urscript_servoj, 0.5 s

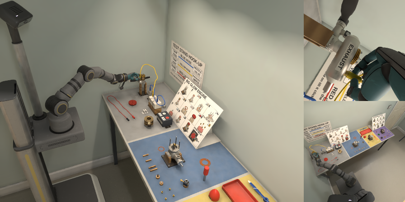R joints -27 56 8 73 -139 47 70, 696 249 176, 82 -54 -20, 58 79 19, 0, tips 10 31 89, 15 48 92, 5 38 52. Torso joints 575. Base. Camera 68 -1290 1108, 35 75 -57, 91 -41 2
servoj([-0.4701, 0.9854, 0.1313, 1.2667, -2.4272, 0.8221, 1.2167])
rq_move(255)
set_thumb([0.010, 0.031, 0.089])
set_index([0.015, 0.048, 0.092])
set_middle([0.005, 0.038, 0.052])
set_torso([0.575])
set_base([0.000, 0.000, 0.0000])

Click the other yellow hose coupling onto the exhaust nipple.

servoj([-0.4689, 0.9665, 0.1306, 1.2774, -2.4163, 0.8103, 1.2042])
set_thumb([0.011, 0.034, 0.088])
set_index([0.016, 0.045, 0.090])
